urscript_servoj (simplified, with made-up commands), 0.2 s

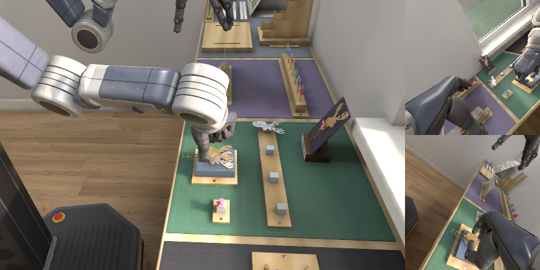R joints -23 39 56 77 6 -109 -99, 496 -179 37, 0 1 -100, 25 97 1, 7, tips 17 30 106, 18 61 108, 7 43 70, -10 40 63, -22 39 57. L joints -1 33 -14 107 18 -95 5, 512 52 208, 7 -17 -98, -92 36 -13, 96, tips 15 12 123, 21 -106 124, 4 -106 125, -13 -107 122, -28 -104 102. Torso joints 620. Camera 457 -671 475, 5 78 -63, 100 -9 -3
right: servoj([-0.3928, 0.6734, 0.9841, 1.3516, 0.1054, -1.8971, -1.7265])
right: rq_move(236)
right: set_thumb([0.017, 0.030, 0.106])
right: set_index([0.018, 0.061, 0.108])
right: set_middle([0.007, 0.043, 0.070])
right: set_ring([-0.010, 0.040, 0.063])
right: set_little([-0.022, 0.039, 0.057])
left: servoj([-0.0187, 0.5790, -0.2399, 1.8732, 0.3070, -1.6501, 0.0873])
left: rq_move(0)
left: set_thumb([0.015, 0.012, 0.123])
left: set_index([0.021, -0.106, 0.124])
left: set_middle([0.004, -0.106, 0.125])
left: set_ring([-0.013, -0.107, 0.122])
left: set_little([-0.028, -0.104, 0.102])
set_torso([0.620])

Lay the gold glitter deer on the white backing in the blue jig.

right: servoj([-0.3914, 0.6723, 0.9841, 1.3465, 0.1061, -1.8928, -1.7283])
right: rq_move(240)
right: set_thumb([0.017, 0.031, 0.105])
right: set_index([0.018, 0.059, 0.107])
right: set_middle([0.006, 0.043, 0.070])
right: set_little([-0.021, 0.039, 0.056])
left: servoj([-0.0186, 0.5784, -0.2400, 1.8744, 0.3069, -1.6504, 0.0874])
